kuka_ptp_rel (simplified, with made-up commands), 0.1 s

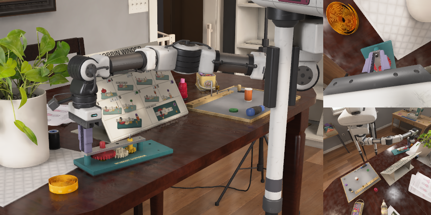R joints -65 99 -95 49 -81 91 10, 254 685 70, 1 2 -100, 97 23 2, 18. Torso joints 660. Base. Camera -1139 999 583, 90 -35 -27, -37 -93 -1

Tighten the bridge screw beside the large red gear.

PTP_REL {A1 0.50, A2 -0.07, A3 0.36, A4 0.96, A5 -0.43, A6 -0.28, A7 -10.98}
